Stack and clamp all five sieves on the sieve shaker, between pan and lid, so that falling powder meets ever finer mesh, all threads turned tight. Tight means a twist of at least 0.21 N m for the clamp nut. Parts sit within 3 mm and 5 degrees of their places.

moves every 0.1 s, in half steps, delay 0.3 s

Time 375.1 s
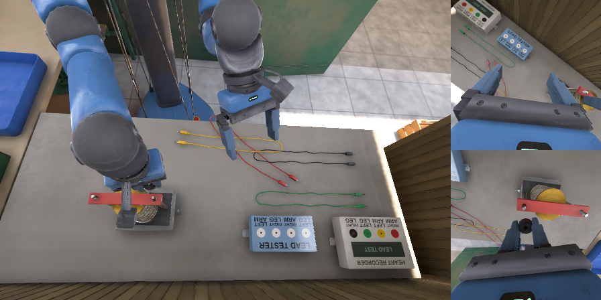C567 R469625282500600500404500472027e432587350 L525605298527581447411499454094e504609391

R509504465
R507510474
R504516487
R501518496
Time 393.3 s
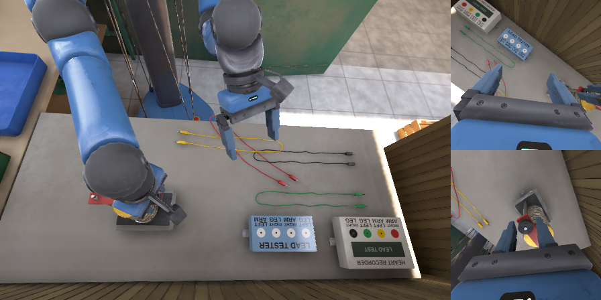C567 R470632274500600500470500405041e433578345 L525605298527581447411499454094e504609391

R499500501500390500500
R500500500500390500500
R500498500500390500500
R500498500500390500500
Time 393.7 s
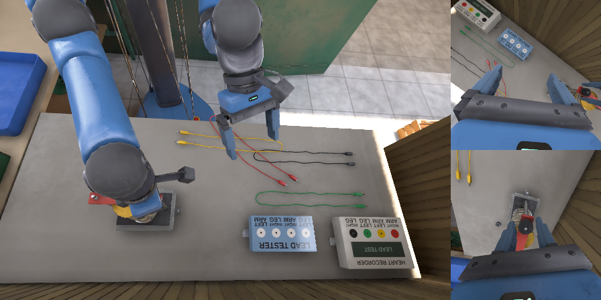C567 R470632274500600500550500414041e433578345 L525605298527581447411499454094e504609391

R499500501500392500500
R499500501500392500500
R500500500500390500500
R500498500500390500500
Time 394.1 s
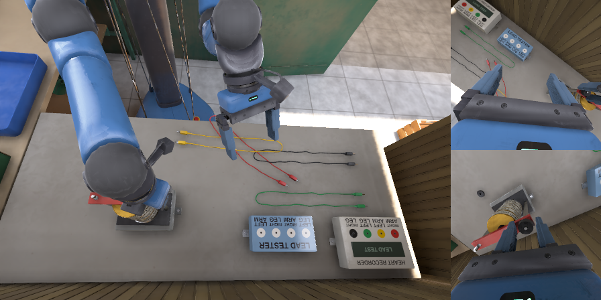C567 R470632274500600500598500480041e433578345 L525605298527581447411499454094e504609391

R501498501500390500500
R501498501499390501500
R499498501499392501500
R499500501500392500500
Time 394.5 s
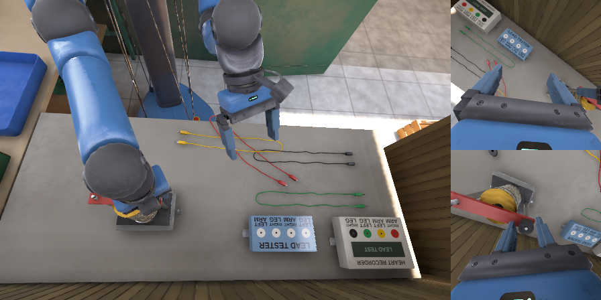C567 R470632274500600500580500559041e433578345 L525605298527581447411499454094e504609391

R500500500500390500500
R500500500500390500500
R500500500500392500500
R500498500500392500500
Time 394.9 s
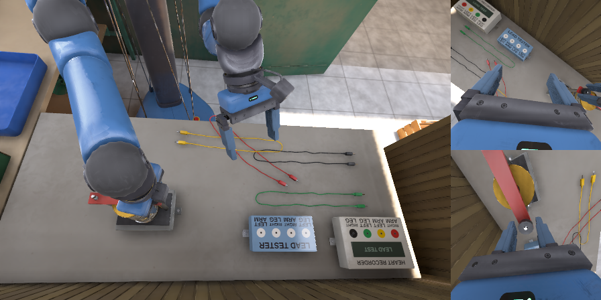C567 R470632274500600500510500600041e433578345 L525605298527581447411499454094e504609391

R499498501500390500460
R499500501500390500500
R500500500500398500500
R500498500500438500500
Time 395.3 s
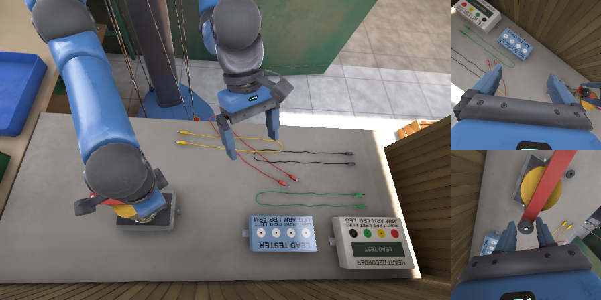C567 R470632274500600500433500574041e433578345 L525605298527581447411499454094e504609391

R500498500500478500500
hold
hold
hold
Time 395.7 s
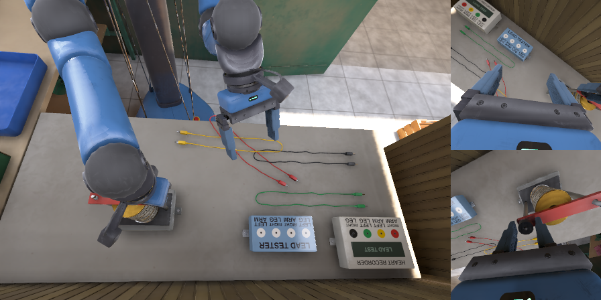C567 R470632274500600500401500515031e433578345 L525605298527581447411499454094e504609391

hold
R499500501500548500500
R499500501500594500500
R499500501500608500500
R500500500500608500500
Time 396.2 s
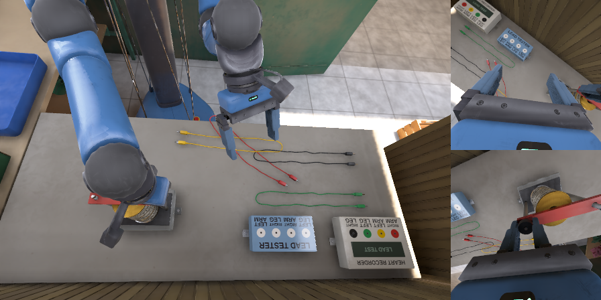C567 R470632274500600500402500518028e433578345 L525605298527581447411499454094e504609391

R501500501500610500500
R500500500500610500500
R500500500500608500500
R500500500500610500500
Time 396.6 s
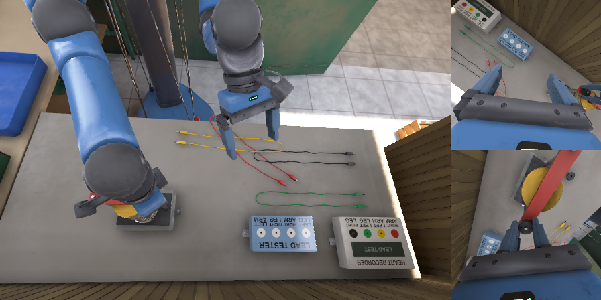C567 R470632274500600500446500584028e433578345 L525605298527581447411499454094e504609391

R500500500500610500500
R500498500500610500500
R500498500500610500500
R500498500500608500500
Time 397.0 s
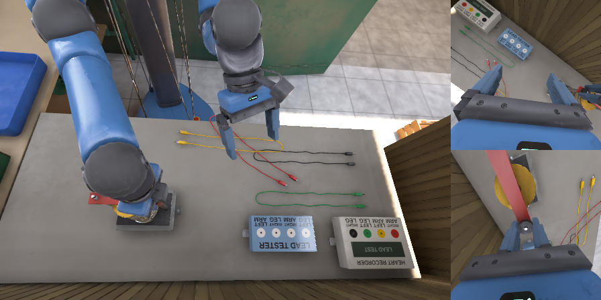C567 R470632274500600500527500596028e433578345 L525605298527581447411499454094e504609391

R500498500500608500500
R500498500500610500500
R500498500500610500500
R500498500500610500500
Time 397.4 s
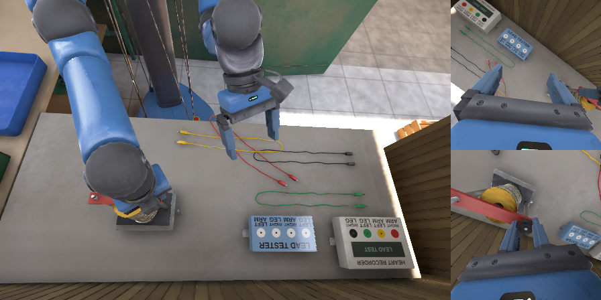C567 R470632274500600500589500545028e433578345 L525605298527581447411499454094e504609391

R500498500500610500500
R500498500500610500500
R500498500500610500500
R500498500500610500500
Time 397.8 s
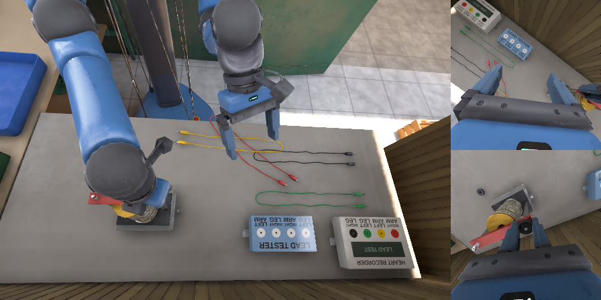C567 R470632274500600500593500464028e433578345 L525605298527581447411499454094e504609391

R500498500500610500500
R500498500500608500500
R500498500500608500500
R499498501500610500500
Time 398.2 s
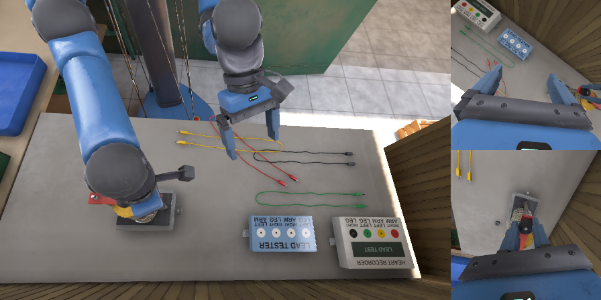C567 R470632274500600500535500406028e433578345 L525605298527581447411499454094e504609391

R499498501500610500500
R499498501499602501513
R499498501499564501500
R499500501500522500500
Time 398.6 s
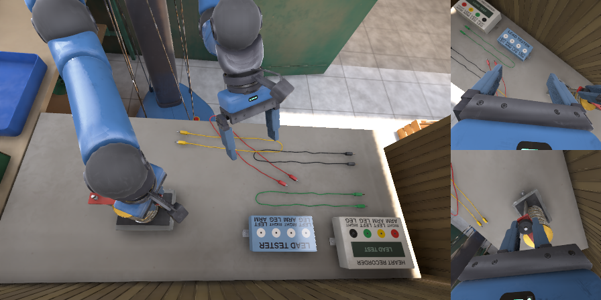C567 R470632274500600500454500411028e433578345 L525605298527581447411499454094e504609391

hold
hold
hold
R500500500500454500500
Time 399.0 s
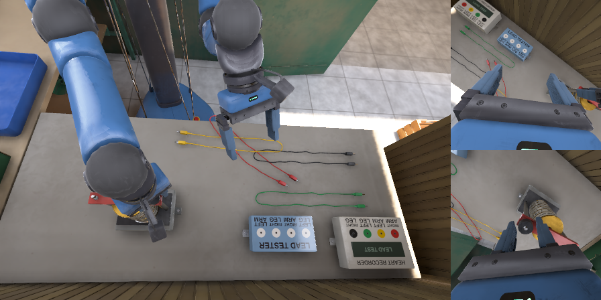C567 R470632274500600500424500435041e433578345 L525605298527581447411499454094e504609391

R500500500500406500500
R501498501500392500500
R501498501500392500500
R500498500500390500500
R499500501500390500500
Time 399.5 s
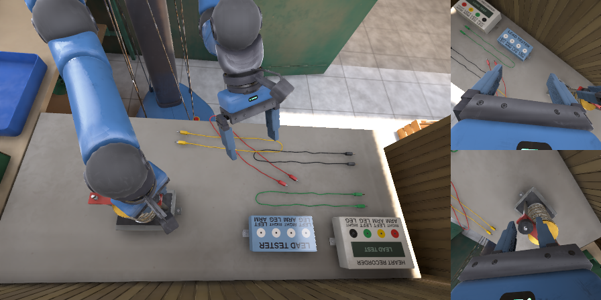C567 R470633274500600500451500413041e433578345 L525605298527581447411499454094e504609391

R499500501500390500500
R500500500500390500500
R500498500500392500500
R500498500500392500500
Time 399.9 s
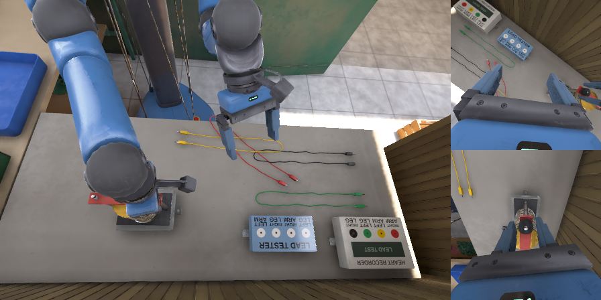C567 R470632274500600500532500405041e433578345 L525605298527581447411499454094e504609391

R499500501500390500500
R499500501500390500500
R500500500501390501500
R500498500500392500500
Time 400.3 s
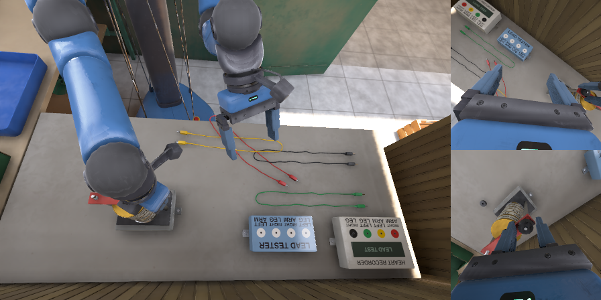C567 R470632274500600500592500460041e433578345 L525605298527581447411499454094e504609391

R501498501500390500500
R499500501500390500500
R500498500500392500500
R500500500500392500500
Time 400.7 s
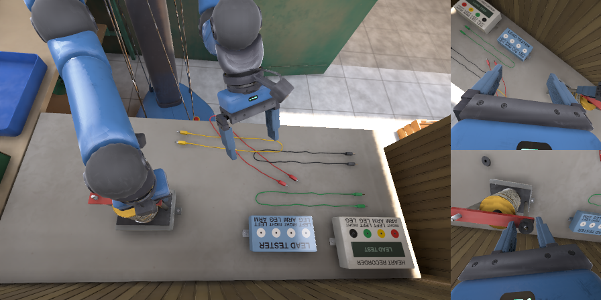C567 R470632274500600500591500541041e433578345 L525605298527581447411499454094e504609391

R500500500500390500500
R500498500500390500500
R500498500500390500500
R500498503500390500460
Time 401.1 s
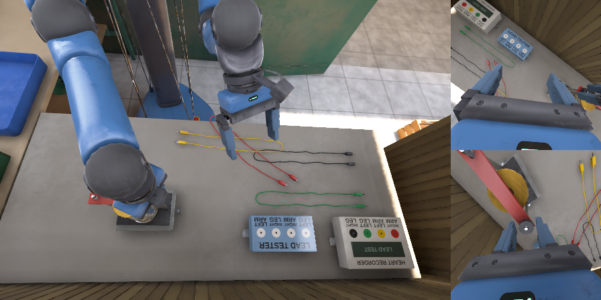C567 R470633274500600500531500595041e433578345 L525605298527581447411499454094e504609391

R500498503499390499500
R500500500499398499500
R500500500500438500500
hold
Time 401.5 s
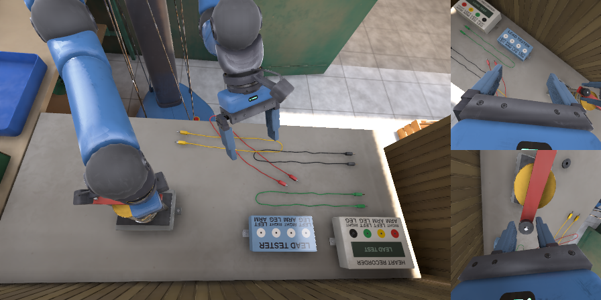C567 R470632274500600501449499586041e433578345 L525605298527581447411499454094e504609391

R500500500
R500500500500500500500
hold
hold
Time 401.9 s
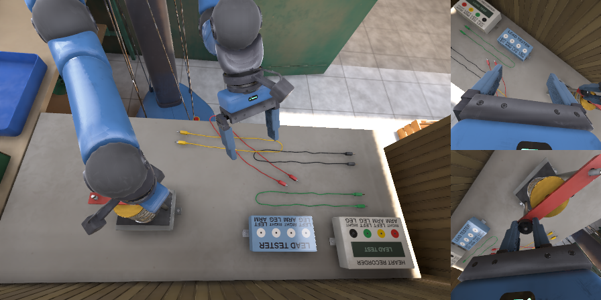C567 R470632274500600500415500552029e433578345 L525605298527581447411499454094e504609391

R500500500500544500500
R500500500500590500500
R500500500500604500500
R500500500500606500500
R500500500500606500500
R500500500500606500500
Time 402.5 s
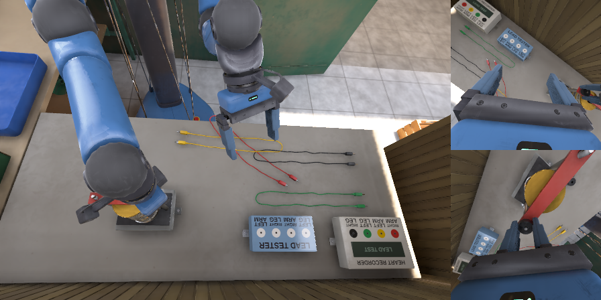C567 R470632274500600500437500578029e433578345 L525605298527581447411499454094e504609391

R500498500500606500500
R500498500500606500500
R500498500500606500500
R499498501500606500500
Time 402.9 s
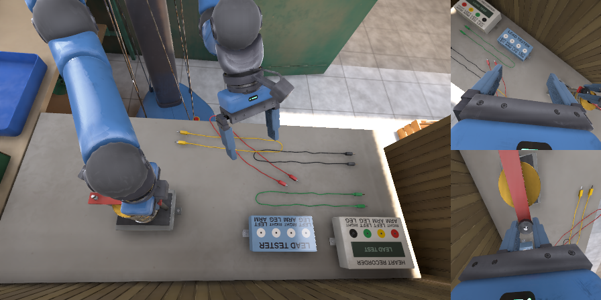C567 R470633274500600500513500599029e433578345 L525605298527581447411499454094e504609391

R499498501500606500500
R499498501500606500500
R500498500500606500500
R500498500500606500500
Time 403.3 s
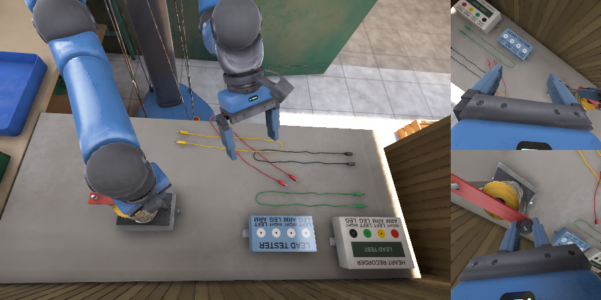C567 R470633274500600500580500559029e433578345 L525605298527581447411499454094e504609391

R500498500500606500500
R500498500500606500500
R500498500500606500500
R500498500500602500500
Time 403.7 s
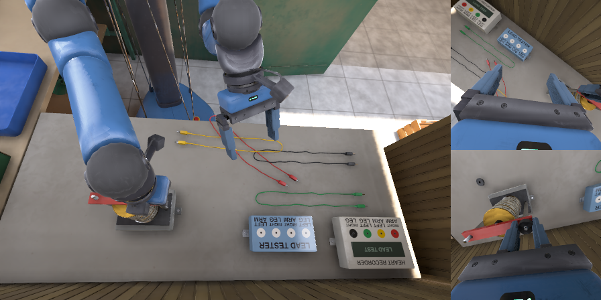C567 R470633274500600500598500482029e433578345 L525605298527581447411499454094e504609391

R500498500500584500500
R501498501500564500500
R501498501500552500500
R501498501500546500500
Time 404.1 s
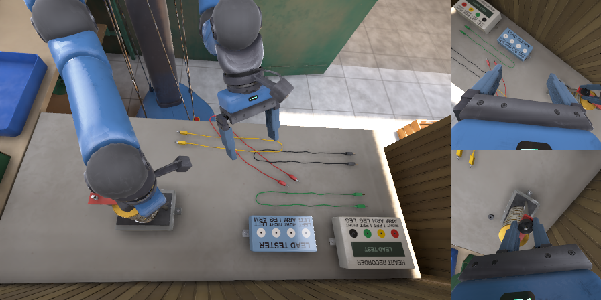C567 R470633274500600500557500418029e433578345 L525605298527581447411499454094e504609391

R501498501500530500500
hold
hold
R500498500500502500519
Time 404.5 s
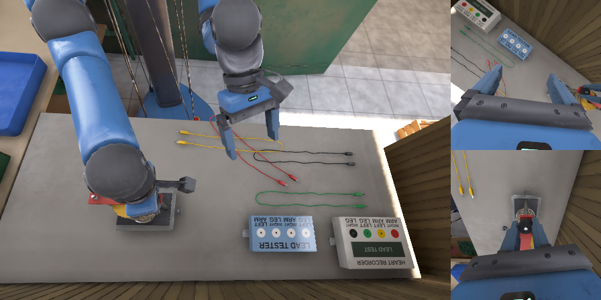C567 R470633274500600500518500402027e433578345 L525605298527581447411499454094e504609391

hold
hold
hold
hold
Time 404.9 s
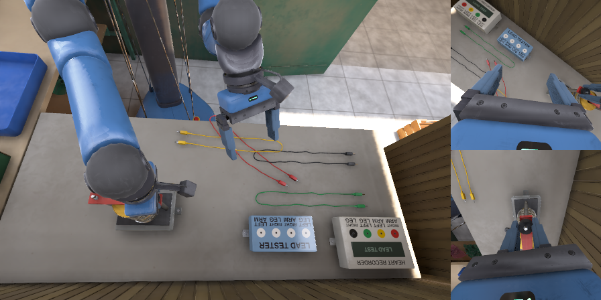C567 R470633274500600500514501401027e434578345 L525605298527581447411499454094e504609391

hold
R499500501
hold
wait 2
R500474500496500499500
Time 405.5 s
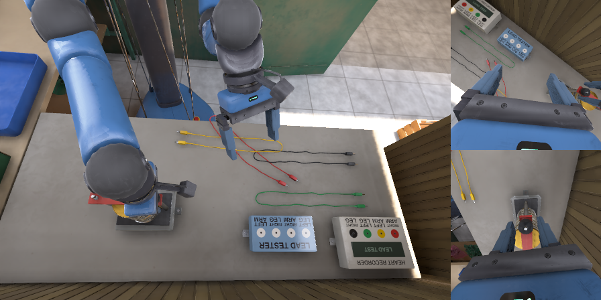C567 R470632274500600500513501401046e434577345 L525605298527581447411499454094e504609391

R499448501491498495508
R489448515487492494500
R479460529486484495500
R468482544483474495500
R459502555480468495500
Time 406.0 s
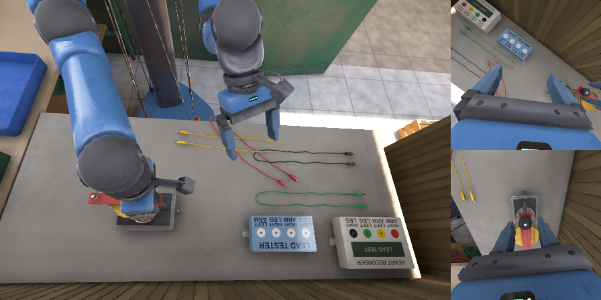C567 R470627274502600497514497401046e433581346 L525605298527581447411499454094e504609391

R451520561480460498500
R444538563482446505500
R439556559489432512500
R440570549500424518500
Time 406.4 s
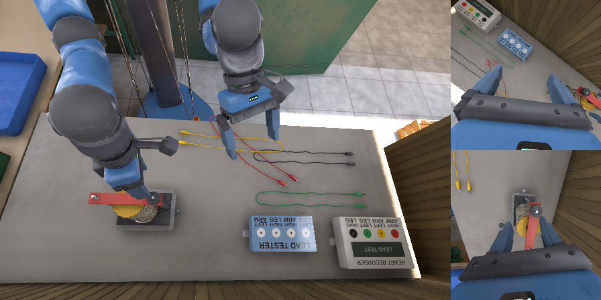C567 R464622283507598484530483406054e427599357 L525605298527581447411499454094e504609391

R445578537508422524500
R449582530517422523500
R455584524520422520500
R457586518518420516500
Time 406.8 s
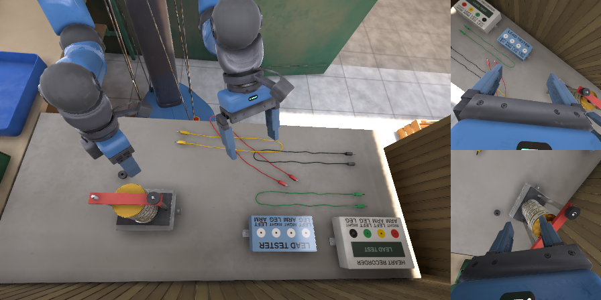C567 R452633296510598480572479434054e417614371 L525605298527581447411499454094e504609391

R457586515515418511500
R458586514506418505500
R460588512501418501500
R458588511500416500500
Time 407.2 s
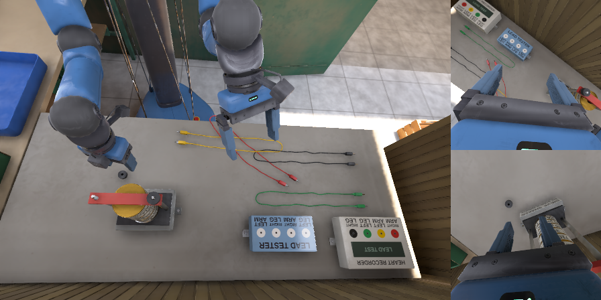C567 R441652301502600496599498486054e412618374 L525605298527581447411499454094e504609391

R462580509499424501500
R469564507499440501500
R480542504500458500500
R492518503500480500500
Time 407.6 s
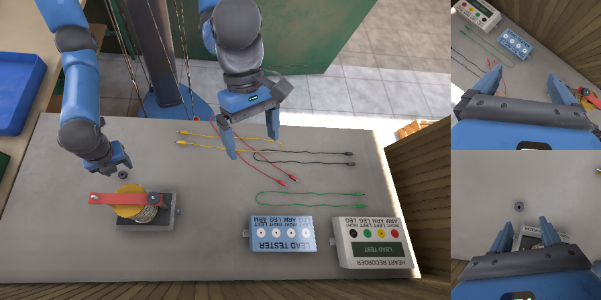C567 R432672304500600500588500547054e408621379 L525605298527581447411499454094e504609391

hold
hold
hold
hold
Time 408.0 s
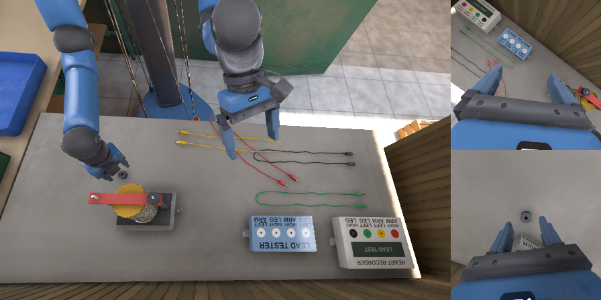C567 R427682305500600500568500573054e406623382 L525605298527581447411499454094e504609391

R503524500
R504548498
R503554500
R500546500
R500528500
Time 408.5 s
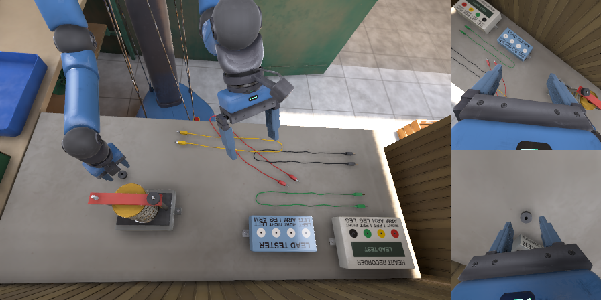C567 R428684305500600500568500573054e406622381 L525605298527581447411499454094e504609391

hold
hold
R500498503500500500460
R500500503500500500460
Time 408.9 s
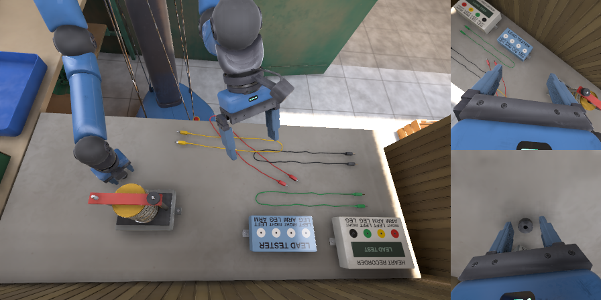C567 R428694304500600500568500573054e406622380 L525605298527581447411499454094e504609391

R500502500500500500460
hold
R500498500500500500460
R500498500500500500466
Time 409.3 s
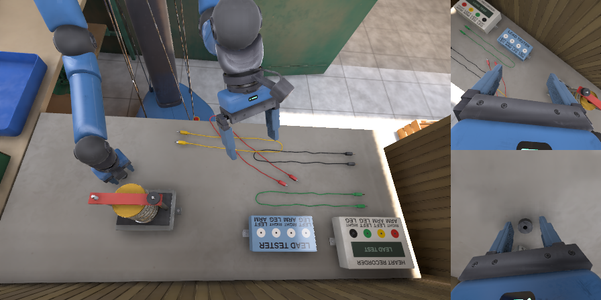C567 R428694305500600500568500573054e406622380 L525605298527581447411499454094e504609391

hold
hold
hold
hold
